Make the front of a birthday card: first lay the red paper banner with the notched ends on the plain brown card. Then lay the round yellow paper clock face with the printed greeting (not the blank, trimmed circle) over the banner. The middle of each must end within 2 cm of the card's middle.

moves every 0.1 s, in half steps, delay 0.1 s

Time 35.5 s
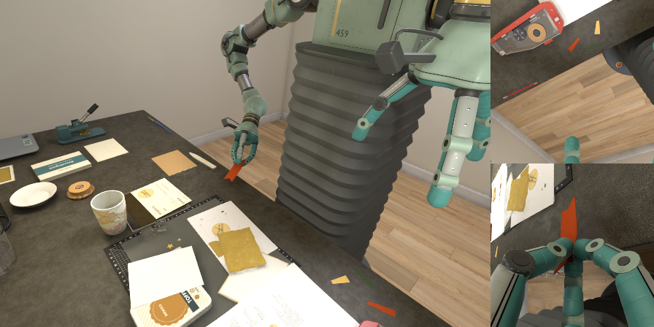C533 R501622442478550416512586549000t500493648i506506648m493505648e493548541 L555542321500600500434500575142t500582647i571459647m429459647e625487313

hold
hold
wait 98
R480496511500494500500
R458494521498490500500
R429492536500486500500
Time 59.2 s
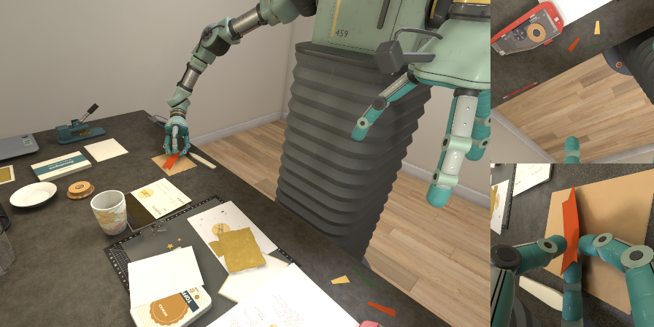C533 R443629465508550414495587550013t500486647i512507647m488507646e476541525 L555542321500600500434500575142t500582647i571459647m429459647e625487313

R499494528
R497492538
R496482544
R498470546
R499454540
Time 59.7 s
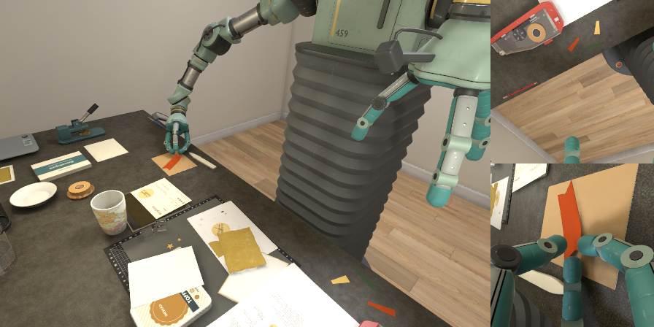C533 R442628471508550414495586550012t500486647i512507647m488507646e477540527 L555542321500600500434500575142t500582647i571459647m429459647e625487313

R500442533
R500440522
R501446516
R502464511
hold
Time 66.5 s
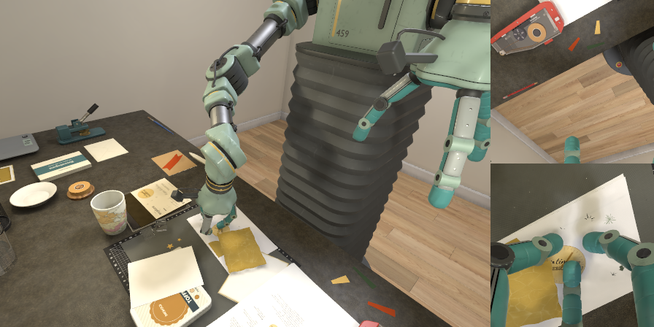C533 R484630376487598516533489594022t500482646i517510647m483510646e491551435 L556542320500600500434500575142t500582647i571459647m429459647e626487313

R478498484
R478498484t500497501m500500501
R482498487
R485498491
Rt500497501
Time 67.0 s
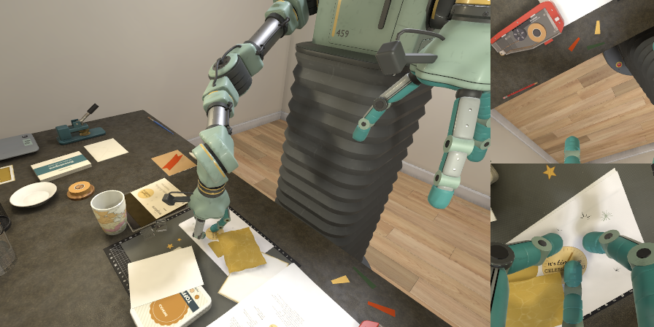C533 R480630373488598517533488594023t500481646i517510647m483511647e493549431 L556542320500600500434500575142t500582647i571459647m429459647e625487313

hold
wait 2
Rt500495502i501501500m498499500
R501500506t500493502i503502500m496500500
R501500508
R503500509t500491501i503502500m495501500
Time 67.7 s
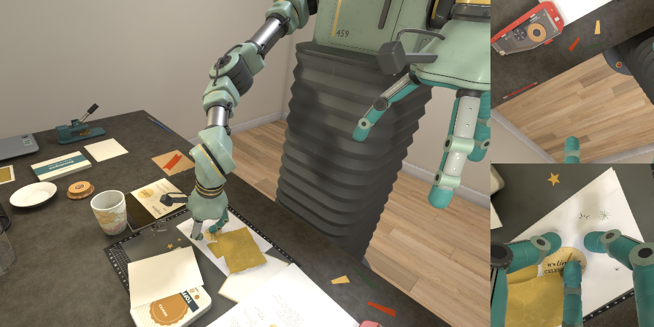C533 R480630372487598516533489594026t500480646i519511647m482510647e494549429 L556542320500600500434500575142t500582647i571459647m429459647e625487313

R502500511t500491501m495502500
Rt500490501i503502500m494503500
R503498509t500491501i502501500
R503498509t500490501i503502500m494504500
R503498509t500491502i502501500
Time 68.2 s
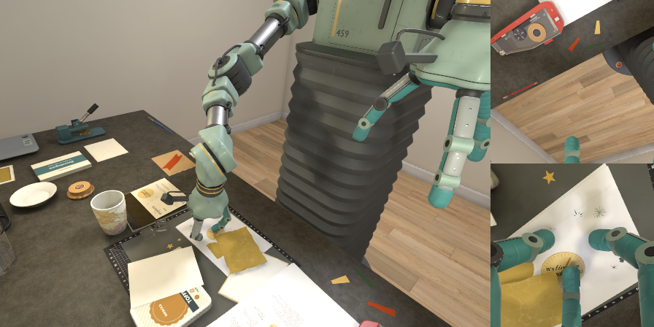C533 R480630373487598516533489594037t500473646i522513647m476512646e493549431 L556542320500600500434500575142t500582647i571459647m429459647e625487313

R505500509t500492502i503501500m495503501
R505500509i502501500m497502501
R505500509500500500500t500492501i503502500m499501500
R504500511m500501500
Rt500492501i503502500m499502500
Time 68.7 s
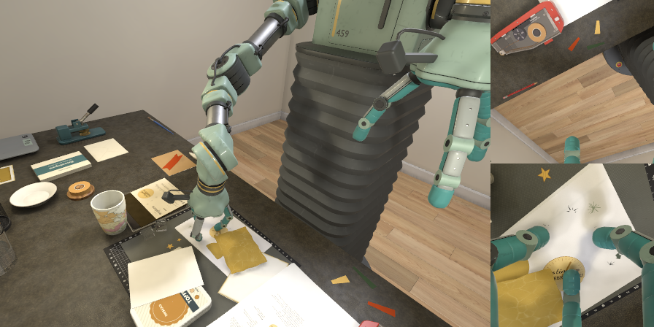C533 R480630374487598516533489594047t500468646i526515647m472515646e492549432 L556542320500600500434500575142t500582647i571459647m429459647e625487313

R503500509
R503500509t500493501i502501500m498502500
R503500509t500493501m499501500
R502500511t500492501i503501500m498501500
R502500511i502501500
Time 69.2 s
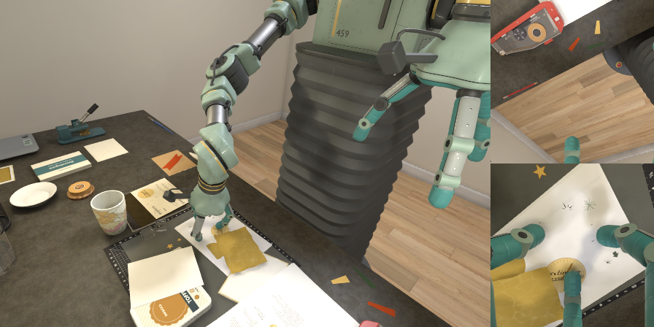C533 R480629375487598516533489594053t500464646i529517647m471517646e491550433 L556542320500600500434500575142t500582647i571459647m429459647e626487313

R503500509t500494501
R503500507
R503500507t500497501
hold
Rt500498501
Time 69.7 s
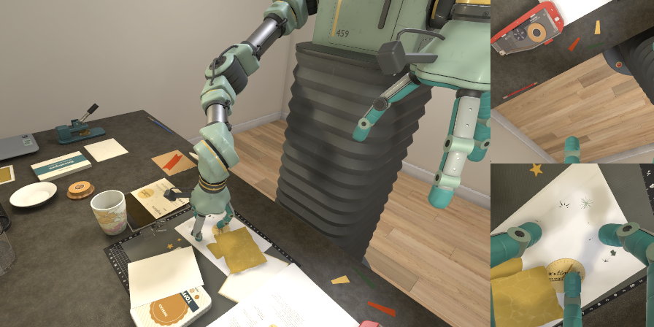C533 R481629376487598516533489594057t500461647i530517647m470518646e491550434 L556542320500600500434500575142t500582647i571459647m429459647e625487313

Rt500499501
Rt500500501
Rt500499500i502501499m498501500
R503502507t500499500i502501500
R503500509t500497500i503502500m497501500
R504500511m498501500
Rt500496500i503502500m497501500
R504500511m498501500
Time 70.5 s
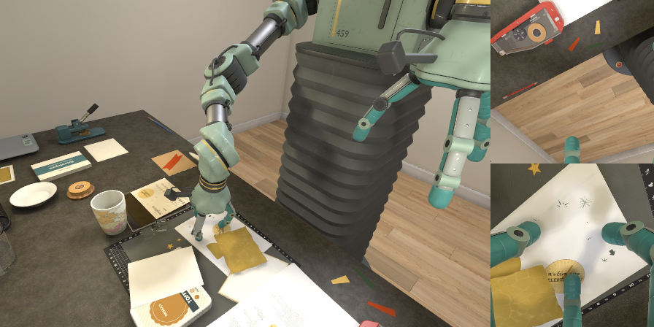C533 R481629376487598516533489594062t500459647i533519647m467519646e490550435 L556542320500600500434500575142t500582647i571459647m429459647e626487313

R502500511t500496500i503502500m497502500
R502500511
R502500511t500496500i503502500m496502500
R504500511t500496500i502501500m496502500
Rt500495500i503502500m495503500
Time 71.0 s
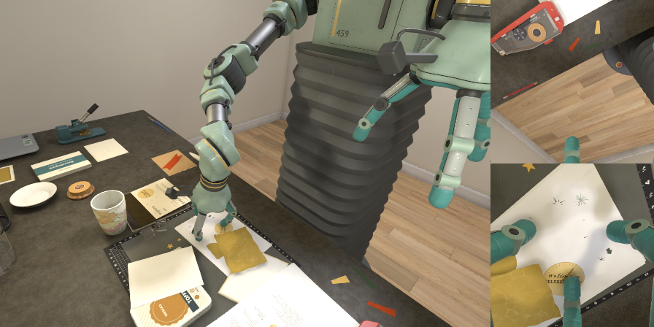C533 R481629377487598516533489594070t500455647i537521647m463521646e489551436 L556542320500600500434500575142t500582647i571459647m429459647e626487313

R503500509i502501500
R503498509t500495500i503502500m495503500
R503498509i502501500m495503500
R505498509t500495500i503502500m494504500
R503498509i502501500
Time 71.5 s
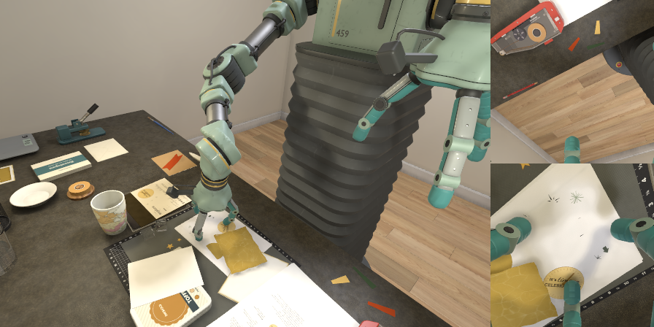C533 R481629378487598516533489594080t500451646i540523647m458524646e489551437 L556542320500600500434500575142t500582647i571459647m429459647e626487313

R503498509t500495500i503502500m495503500
R503498509i502501500
R503498509t500494500i503502500m496502501
R503498509i502501500
R503498509t500495500i503502500m496502500
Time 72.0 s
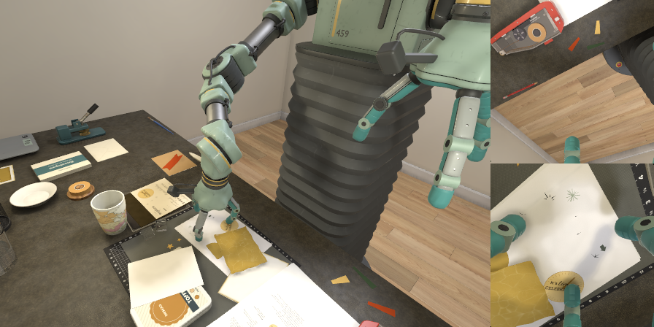C533 R482629379487598516533489594090t500446646i544525647m454527646e488551438 L556542320500600500434500575142t500582647i571459647m429459647e626487313

R504500511t500500501m497503500
Rt500501500i503502500m495503500
R504498511t500502500i502501500
Rt500503500m497502500
Rm498502500
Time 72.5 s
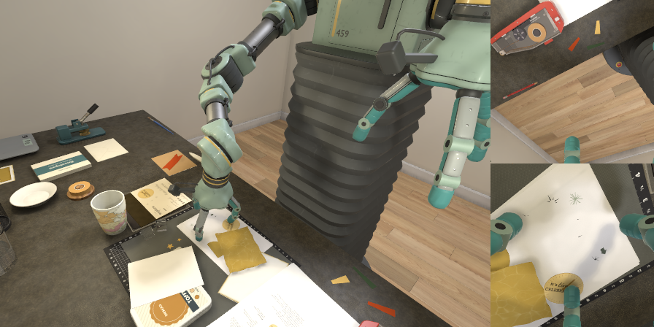C533 R482629380487598516533489594095t500444646i547527647m451528647e488551439 L556542320500600500434500575142t500582647i571459647m429459647e626487313

hold
Rm500501500
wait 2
R501498506t500498500i502501500m499501500
Rt500496500i503502500m498502500
R503498509t500496500i503502500
Rt500495500i503502500m496502500
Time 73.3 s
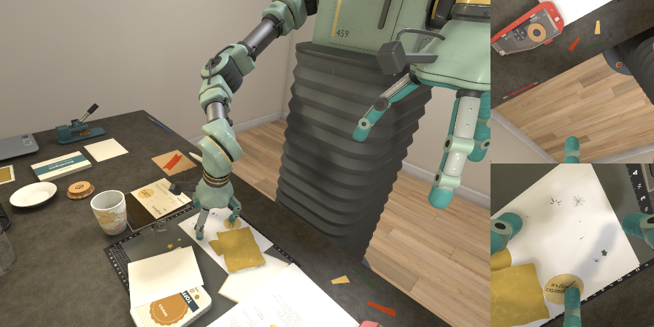C533 R482629381487598516533489594099t500443647i549528647m450530646e487551439 L556542320500600500434500575142t500582647i571459647m429459647e626487313

R503498509t500495500
Rt500494500i503502500m496502500
R503498509m496502500
Rt500494500i503502500m495503500
R503498507
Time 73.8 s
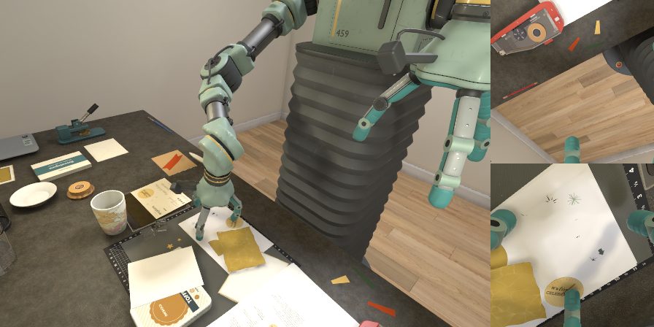C533 R483629382487598516533489594108t500438647i553531647m446532647e487552440 L556542320500600500434500575142t500582647i571459647m429459647e626487313

R503498507t500494499i503501500m496502500
R503498507
R503498507t500494499i503501500m497502500
R503498509t500499500m497502500
R503498509i503502500m496502500
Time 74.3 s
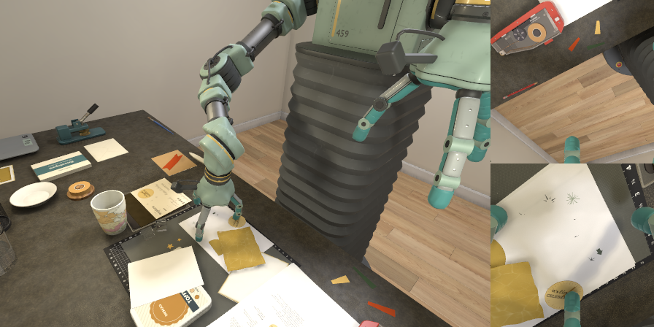C533 R483629383487598516533489594118t500431646i556532647m442534647e486552441 L556542320500600500434500575142t500582647i571459647m429459647e626487313

R503498509
R503498509t500499501i503502500m496502500
hold
R501498508t500498500i503502500m497502499
R501498508t500498500
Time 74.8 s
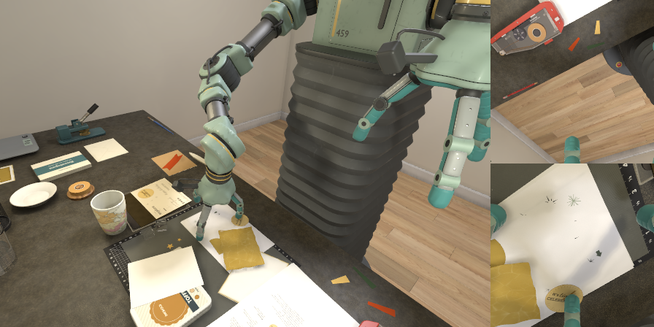C533 R484629384487598516533489594125t500430647i560534647m437536647e486552442 L556542320500600500434500575142t500582647i571459647m429459647e626487313

R501498508t500497500i503502500m497502499
R503498509t500497500m500501500
R503498509t500496500i502501500m500500501
hold
R503498507500500502500t500496500i502501500m499500500
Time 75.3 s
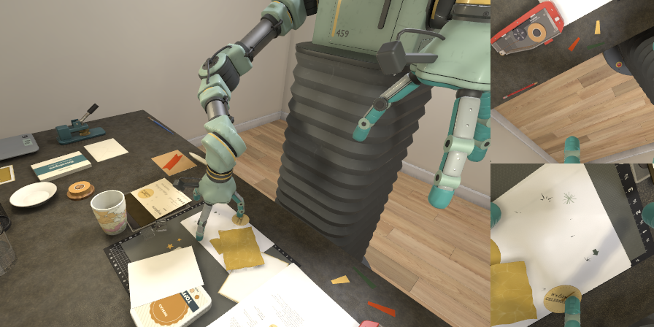C533 R484629385487598516533489594133t500425647i564537647m435538647e485552443 L556542320500600500434500575142t500582647i571459647m429459647e626487313

R503498507i502501500
R503498509t500496500i503502500m498501500
Rm498501500
R503498509498500500500t500497499i502501500m497502500
Rm498501500
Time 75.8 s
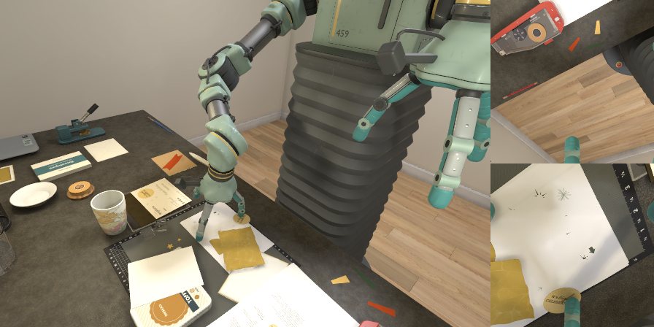C533 R484629386486598516533490594140t500421647i567539647m433539647e485552444 L556542320500600500434500575142t500582647i571459647m429459647e626487313

R503498509t500497499i502501500m498501500
R503498507500500502500t500499500
R503498507t500501501
hold
hold
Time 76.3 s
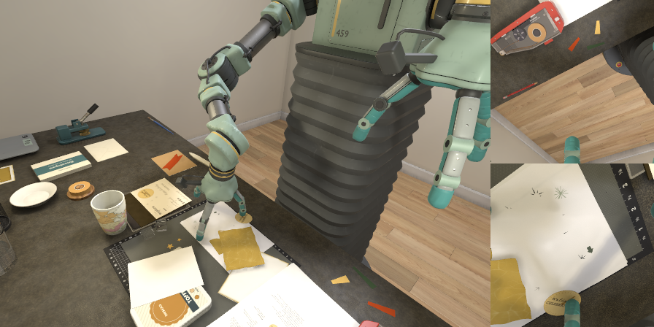C533 R485629386486598515533490594142t500419646i570540647m430540646e484553445 L556542320500600500434500575142t500582647i571459647m429459647e626487313

R499498504
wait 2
R501498504t500499500i501501500m499501500
R501498506m498501500
hold
R501496506m499500501
R503494505495500505500m500500501
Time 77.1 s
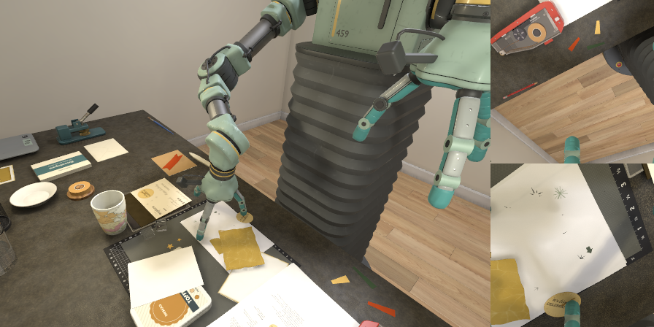C533 R485629387485598515533491594142t500418646i571541647m428542646e484553446 L556542320500600500434500575142t500582647i571459647m429459647e626487313

R505490505490500510500
R509490508488500512500
R510490512488500512500m501499500
R514492515490500510500m502499500
R515492517492500509500
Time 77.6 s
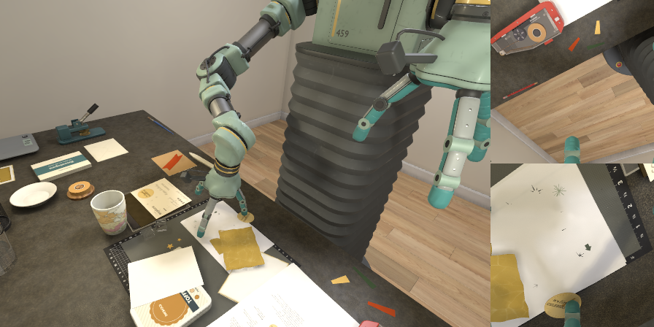C533 R485628388480597510534497594142t500418646i571541647m428542647e483553449 L556542320500600500434500575142t500582647i571459647m429459647e626487313

Rm501499500
R506496509
hold
Rm499500500
hold
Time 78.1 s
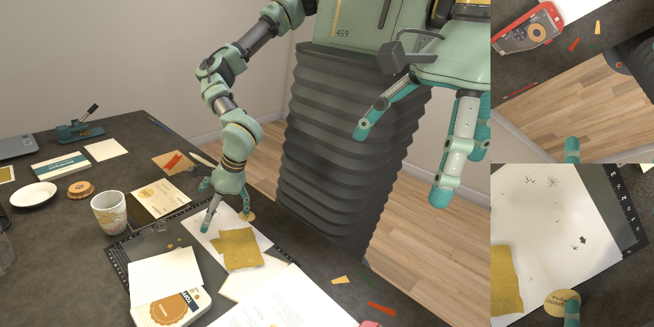C533 R487627389476597507534502594142t500418646i571541647m429541647e482554452 L556542320500600500434500575142t500582647i571459647m429459647e626487313

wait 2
R507496507497498504500t500503501i497498501m503499501
R516496513495494505500t500507502i492495503m508496503
R522496524493492507500t500501500i499499500m501500500
R522496534492492509500t500503501i496498502m505498502
R514496545492492509500t500506501i492495502m508495502
R507496554492492509500t500505501i493496502m507496502
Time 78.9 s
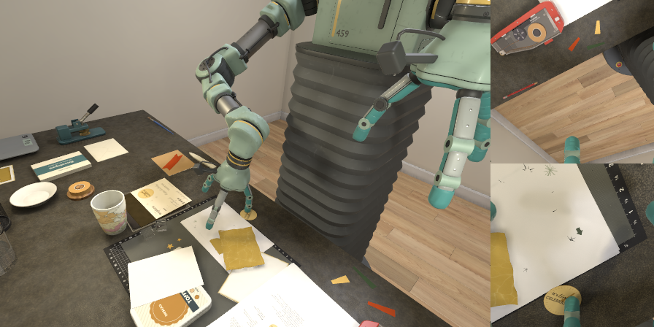C533 R490626391474596503531506595139t500422647i567539648m433538648e481555455 L556542320500600500434500575142t500582647i571459647m429459647e626487313

R495498564492492509500t500506502i492495502m509496502
R488498569492492509500t500502500i498499500m504499500
R483500572494492509500t500505500i495497500m506498500e483506574
R481500572494490509500t500501499i499500499m501501499
R479500571497490506500t500505500i495497500m505499500
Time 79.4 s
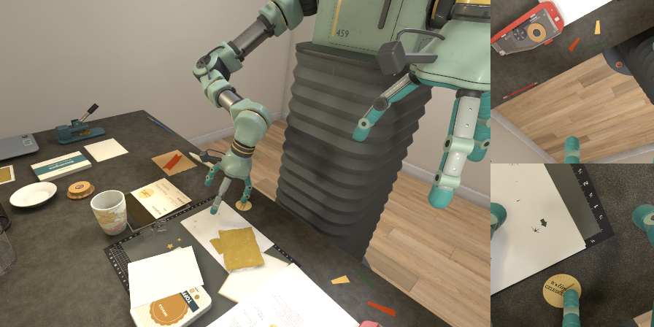C533 R489625403469595496525512596118t500430649i557533650m442532650e477555467 L556542320500600500434500575142t500582647i571459647m429459647e625487313

R479502571497490504500t500503499i498499499m502500499
R477502571500492502500t500506499i494497499m506498499
R480502569500492502500i498499499m502500499
R480502569500492502500t500498498i505503497m495504497
R480500569500492500500t500502499i503502498m498502498
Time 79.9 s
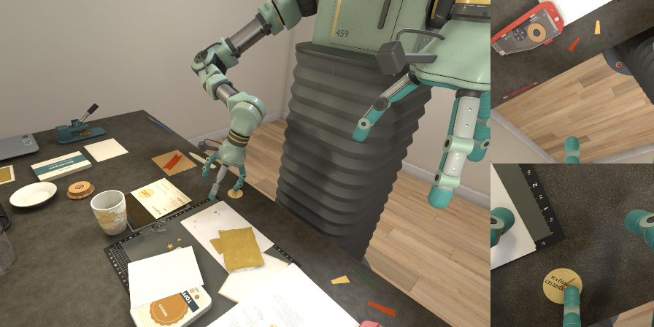C533 R485626416467594493519514597104t500437648i551530649m449529649e474554481 L556542320500600500434500575142t500582647i571459647m429459647e626487313

R480500569500492500500t500499499i504502498m496503498
R480500568500492500500t500502500i500500499m499501499
R486502565500492502500
R493502560500490502500t500503500i498498500m502500500
R503502551500490500500t500504500i497498500m505498500
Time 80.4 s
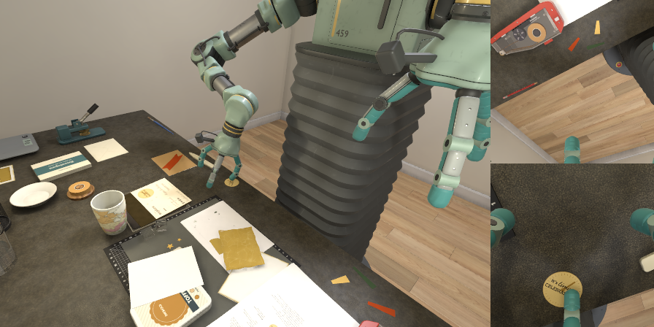C533 R481626429467594491513514598109t500438647i554532647m446531646e472550495 L556542320500600500434500575142t500582647i571459647m429459647e626487313

R511502543500492500500t500503500m502499500
R514500533500492500500i496498500m504498500
R516500523500492500500t500505500i492495500m508496500
Rt500499500i498499500m503499500
Rt500499500i502501500m497502500
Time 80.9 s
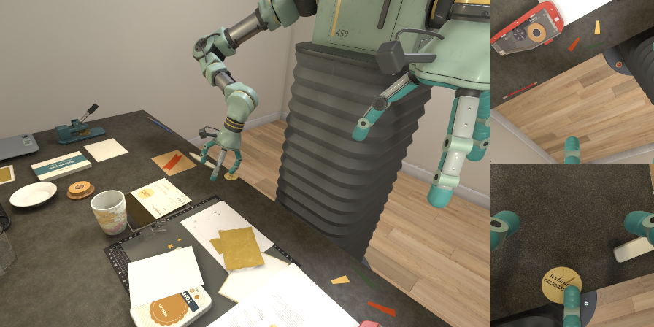C533 R483627437468594489507514599097t500442647i549528647m453527646e472548503 L556542321500600500434500575142t500582647i571459647m429459647e625487313

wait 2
Rm496502500
hold
R502492502m496502501
R500486500
R497484485m496502500
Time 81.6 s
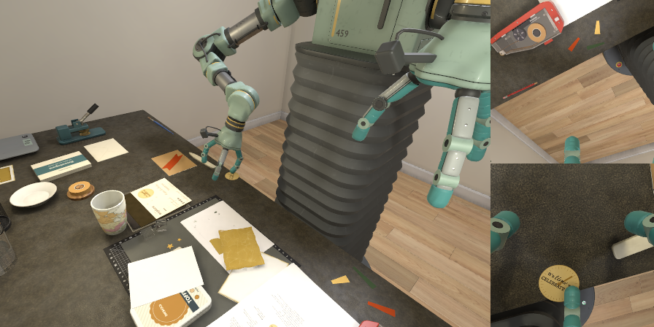C533 R484627438469594489506514599100t500441647i551529647m450529646e472548504 L556542320500600500434500575142t500582647i571459647m429459647e625487313

R493490470m500500499
R495498471m501499500
R497506481
R499508494
R500508500m501500500
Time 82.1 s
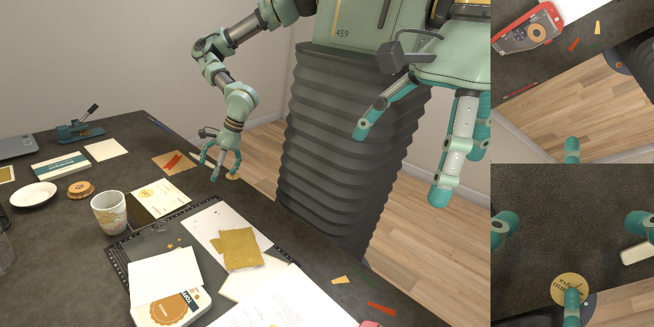C533 R483625434468594489506514599102t500441647i551529647m448529647e471548500 L555542320500600500434500575142t500582647i571459647m429459647e625487313

hold
R502502502
R505502507
R508500510500500502500
R512500512
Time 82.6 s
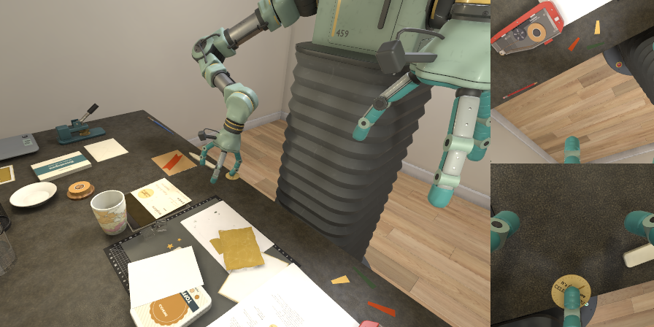C533 R483627434469594489506514599101t500441647i551529647m450529647e472549500 L556542321500600500434500575142t500582647i571459647m429459647e626487313

R514500515
Rm498502500
Rm497502500
hold
hold
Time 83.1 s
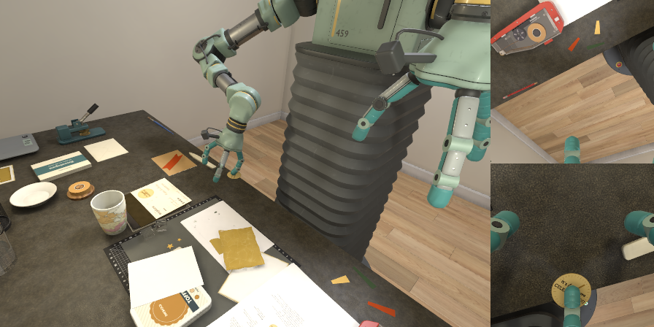C533 R485627435468594488506514599100t500441647i551529647m451528647e472549501 L556542321500600500434500575142t500582647i571459647m429459647e625487313

R503494505t500505500i497498500m503499500
R503488505498500500500t500512500i490494500m510494500
R505476507486504501500t500512500i490494500m510494500
R508466512473508501500t500508500i490494500m510494500
R520466522461512501500t500507500i490494500m510494500
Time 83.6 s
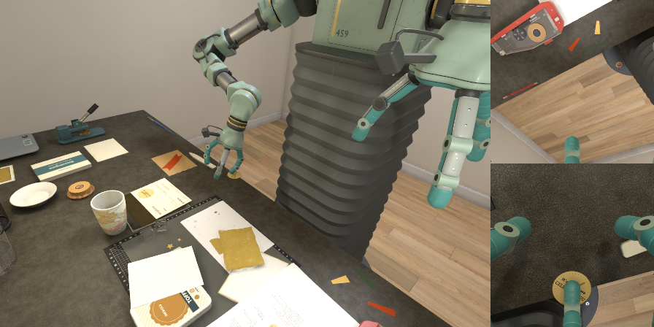C533 R485625436468594486507517598079t500453647i542524647m459523647e472549502 L555542320500600500434500575142t500582647i571459647m429459647e625487313

R535472533455514500500t500511500i489494500m510494500
R549486543453514500500t500512500i489494500m511494500
R558498551453514500500t500512500i489494500m511494500
R562508554453512500500t500506500i496498500m501499500
R564512554451512499500t500505499i494497498m506497498
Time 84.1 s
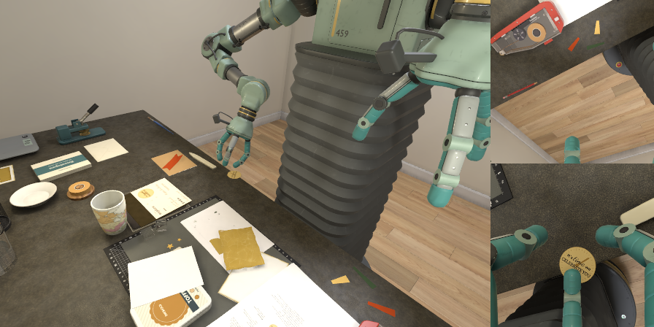C533 R493621442465586462516545588046t500468647i527515647m474515647e477548519 L556542321500600500434500575142t500582647i571459647m429459647e626487313

R562516554451512501500t500504500i497498500m503498500
R558522551451514501500t500502499i498499499m503498499
R548536541453514502500t500505498i494497498m505497498
R535546531453512502500t500501500i499499500m501500500
R522552516453512502500t500504499i496498499m504498499
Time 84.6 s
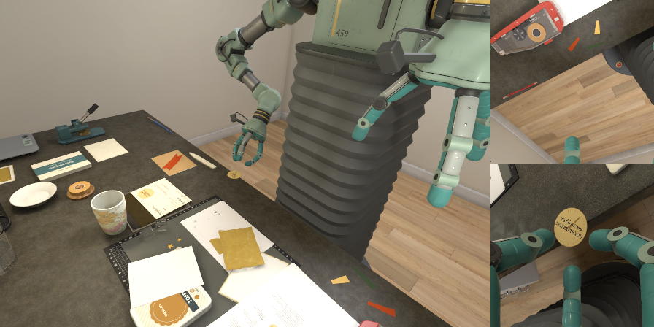C533 R504626451459569440523571567034t500474645i521512645m479512645e489550534 L556542321500600500434500575142t500582647i571459647m429459647e625487313

R513548508453510500500t500506499i494496498m507496498
R508538503462510499500t500499501i501500501m499500501
R504528503474506499500t500501500i498499500m502499500
R502516502486504500500t500497501i504502502m495503502
hold
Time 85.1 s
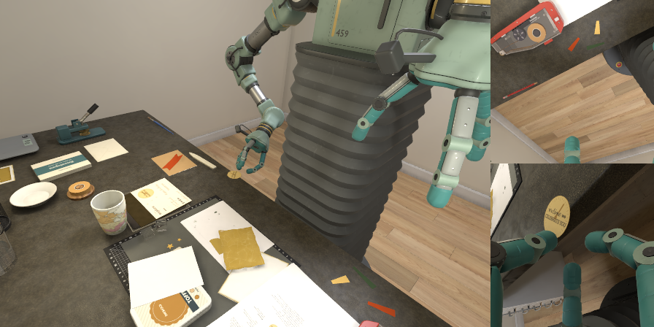C533 R506634452455551427526586544028t500476646i519511645m482511645e498558536 L555542321500600500434500575142t500582647i571459647m429459647e625487313

Rt500498501i503502501
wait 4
R502498498
hold
hold
hold
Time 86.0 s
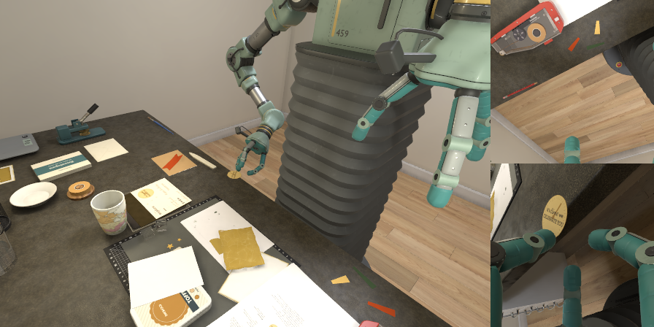C533 R506635452455550426527586543035t500474647i522513646m478513646e499559536 L555542321500600500434500575142t500582647i571459647m429459647e625487313

hold
R495496493
R489496484
R481494472
R478494466
R481494468
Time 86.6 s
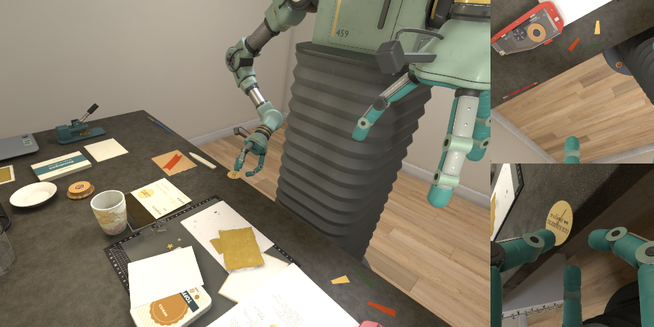C533 R504634449454550427527586543035t500474647i522513646m478513646e498559535 L556542321500600500434500575142t500582647i571459647m429459647e625487313

R486494475
hold
R497496495
hold
hold
